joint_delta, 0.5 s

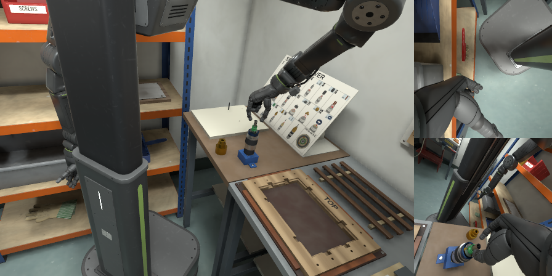R joints 66 88 -115 118 108 -44 -98, 228 -316 976, -1 -5 -100, -29 96 -4, 13, tips 12 22 105, 13 57 106, 5 37 62, -8 34 55, -18 33 49. L joints -25 9 -8 32 10 -25 11, -111 273 625, -81 -5 -58, -56 -18 81, 81, tips 13 10 103, 18 -89 104, 3 -90 105, -11 -90 102, -24 -88 86. Torso joints 926. Base. Camera -521 -512 1375, 75 37 -55, 49 -87 9

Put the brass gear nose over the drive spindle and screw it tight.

R508516511517497481511500t500500500i500500500m500500500r500500500l500500500 Lt500500500i500500500m500500500l500500500 B500500500
